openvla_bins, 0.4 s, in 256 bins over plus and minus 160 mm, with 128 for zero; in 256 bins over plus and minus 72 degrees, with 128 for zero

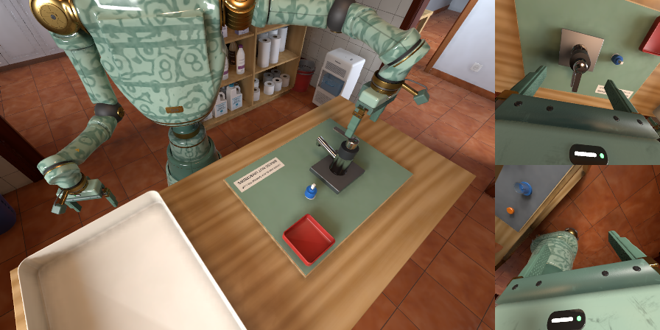R -527 141 790, -3 63 78, -99 11 -13, 110. L 335 -118 658, -3 62 78, -80 46 -39, 110. Base. Camera 1505, 3 -63 -78

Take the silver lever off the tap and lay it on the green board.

128 128 128 128 128 128 255 125 142 140 127 128 127 162 128 128 128
